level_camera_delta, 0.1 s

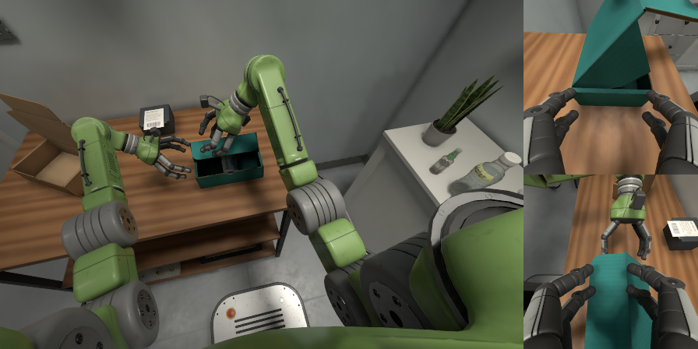R -154 463 424, -64 77 -8, -22 -8 97, 47, tips 19 -32 146, 18 31 146, -18 31 147, -18 -31 147. L -266 582 450, 74 65 16, 22 0 -98, 100, tips 18 58 147, 18 -58 147, -18 -58 147, -18 58 147. Base. Head -12 56. Camera 1469, 0 83 55, 100 0 0

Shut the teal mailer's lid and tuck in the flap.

R500499500500500500501i500501500m500500500r500501499 L509507502501500499501t500500500i500500500m500500500r500500500 B500500500
